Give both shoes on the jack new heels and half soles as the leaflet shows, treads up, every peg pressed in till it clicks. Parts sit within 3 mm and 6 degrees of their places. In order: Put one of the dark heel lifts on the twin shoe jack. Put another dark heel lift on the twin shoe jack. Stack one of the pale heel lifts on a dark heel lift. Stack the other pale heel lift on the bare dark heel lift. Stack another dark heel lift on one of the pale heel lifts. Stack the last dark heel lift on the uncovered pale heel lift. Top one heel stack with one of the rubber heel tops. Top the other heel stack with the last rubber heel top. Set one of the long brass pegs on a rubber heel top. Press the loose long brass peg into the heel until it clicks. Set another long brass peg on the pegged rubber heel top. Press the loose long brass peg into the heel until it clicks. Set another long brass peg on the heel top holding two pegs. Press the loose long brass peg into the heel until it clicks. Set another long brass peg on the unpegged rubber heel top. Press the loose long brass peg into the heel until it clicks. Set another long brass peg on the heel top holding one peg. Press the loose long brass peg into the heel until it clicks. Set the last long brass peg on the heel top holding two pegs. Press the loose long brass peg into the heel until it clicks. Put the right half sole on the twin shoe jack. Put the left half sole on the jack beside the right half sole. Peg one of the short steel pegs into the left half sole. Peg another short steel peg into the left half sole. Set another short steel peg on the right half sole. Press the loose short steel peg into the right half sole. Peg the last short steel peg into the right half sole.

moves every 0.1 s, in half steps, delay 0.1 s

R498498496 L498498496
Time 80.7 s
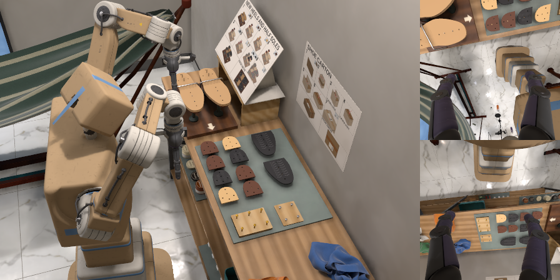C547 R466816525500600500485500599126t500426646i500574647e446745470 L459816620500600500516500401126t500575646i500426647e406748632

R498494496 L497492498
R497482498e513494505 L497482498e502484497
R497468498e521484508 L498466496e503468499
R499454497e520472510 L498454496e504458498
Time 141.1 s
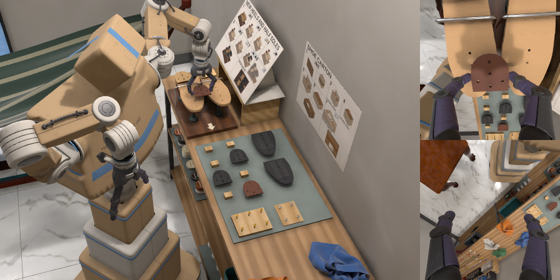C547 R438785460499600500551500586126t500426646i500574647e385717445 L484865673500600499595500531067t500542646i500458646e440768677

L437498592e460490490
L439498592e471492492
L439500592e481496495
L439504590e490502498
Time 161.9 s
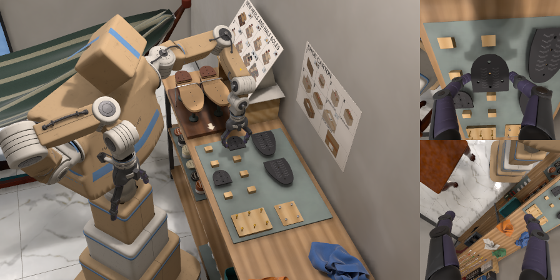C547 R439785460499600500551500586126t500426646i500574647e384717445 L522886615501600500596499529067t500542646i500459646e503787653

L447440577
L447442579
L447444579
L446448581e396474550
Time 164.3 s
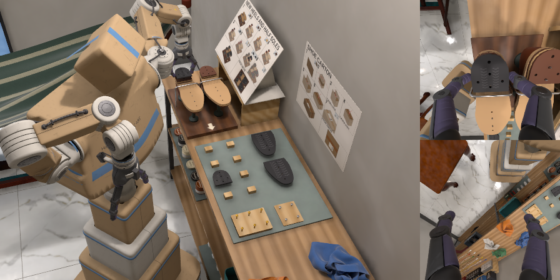C547 R438785460499600500551500586126t500426646i500574647e385717445 L464869706500600500595500531067t500542646i500459646e431768675

L498500498502500502500
L500504498506500501500
L500506498506500501500
L498506498
L498506498
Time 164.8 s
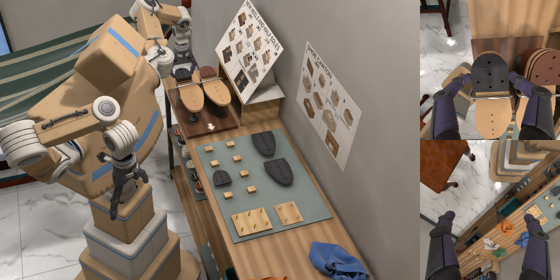C547 R438785461499600500551500586126t500426646i500574647e385717445 L464870706499600503595500531067t500542646i500459646e430768675

L498506498
L498504498
hold
hold
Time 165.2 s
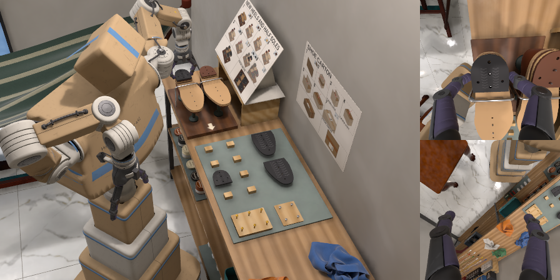C547 R438785461499600500551500586126t500426646i500574647e385717445 L464872706499600503595500531067t500542646i500459646e430770675

Lt500497500i500504500
Lt500499500i500501500
Lt500501500i500499500
Lt500503500i500497500
Lt500504500i500496500
hold
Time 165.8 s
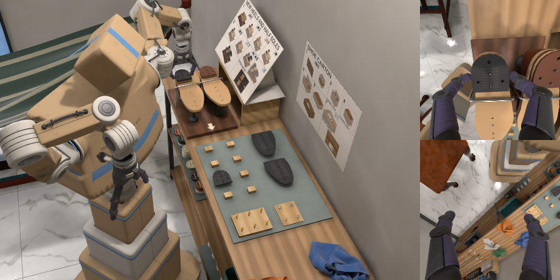C547 R438785461499600500551500586126t500426646i500574647e385717445 L464872706499600503595500531071t500544646i500457646e430770675

hold
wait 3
L500494498
L505474491
L511454478
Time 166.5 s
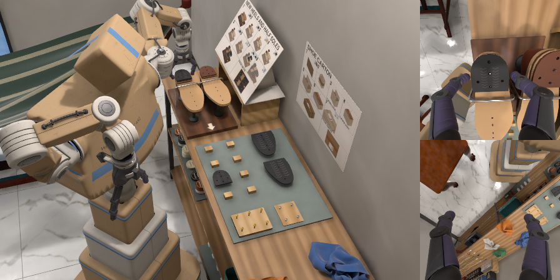C547 R438785461499600500551500586126t500426646i500574647e385717445 L464871706499600503595500531076t500547646i500454646e431769675

L529462449
L547482420
L557496406498500500500e517508506
L560498404e528516510
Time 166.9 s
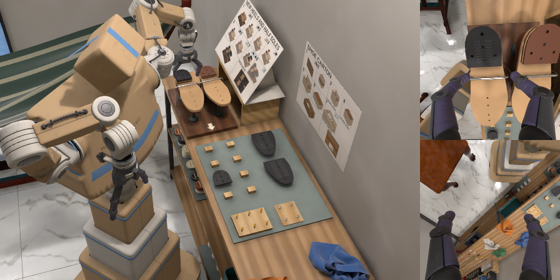C547 R438785460499600500551500586126t500426646i500574647e385717445 L471865694499600504595500531076t500547646i500454646e430765674

L560498404
L558498402
L556498405
L556496405496500499500
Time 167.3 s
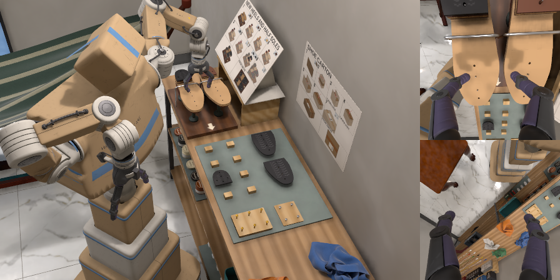C547 R438785461499600500551500586126t500426646i500574647e385716445 L484865674499600503595500531076t500547646i500454646e438767676

L556498405e578522504
L554498405e591514498
L552502401e604510490
L542510401
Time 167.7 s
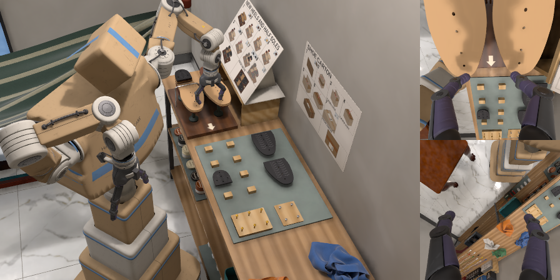C547 R438785460499600500551500586126t500426646i500574647e385717445 L497866654500600502595500531076t500547646i500454646e455770677

L533518398498502500500
L527522397
L517528398498500500500
L509534400
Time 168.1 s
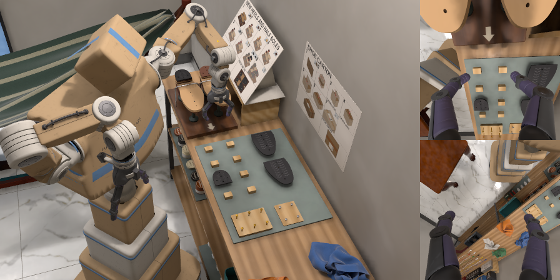C547 R439785460499600500551500586126t500426646i500574647e385717445 L504870632499600502595500530076t500547646i500454646e477775672

L503538400
L503538400
L505538398498500498500e584540416
L505538398
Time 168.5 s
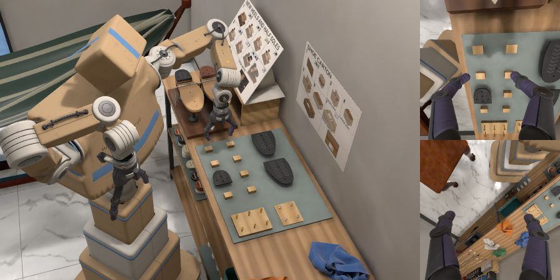C547 R439785460499600500551500586126t500426646i500574647e384717445 L506879611499600501595501530076t500547646i500454646e498784659

L505536400
L501538401
L503538400
L504536404
